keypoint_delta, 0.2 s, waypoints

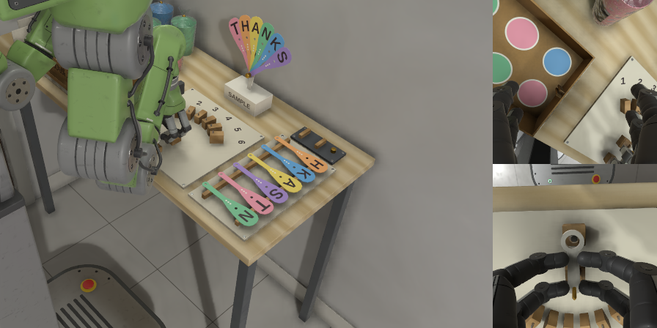R -119 850 994, 0 100 0, -72 0 69, 7, tips 18 -13 130, 18 10 130, -18 12 131, -18 -14 130. L -251 759 1188, 21 96 18, 97 -20 -11, 126, tips 18 74 147, 18 -74 147, -18 -74 147, -18 74 147. Base. Camera 1671, 6 68 73, 100 -9 0

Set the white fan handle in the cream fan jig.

R499500500495501506505501495t500504497i500493496m500492496r500509495 L500500500500500500500500500 B500500500
